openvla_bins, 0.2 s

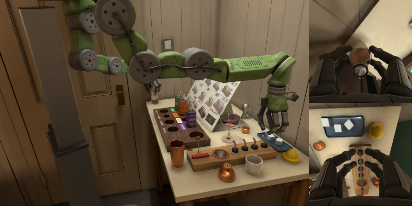R 461 102 792, 8 93 36, 14 35 -93, 20, tips 18 -18 147, 18 18 146, -18 18 146, -18 -18 147. L -3 -88 1412, 19 86 47, 74 19 -64, 40, tips 19 28 146, 18 -28 146, -18 -28 146, -18 28 146. Base. Camera 529, -7 -93 -36

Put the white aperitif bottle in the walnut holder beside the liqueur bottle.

128 128 128 128 128 128 40 128 128 128 128 128 128 128 128 128 128 128 128 128 128 128 128 128 128 37 128 117 125 128 144 122 128 144 122 128 113 123 128 128 128
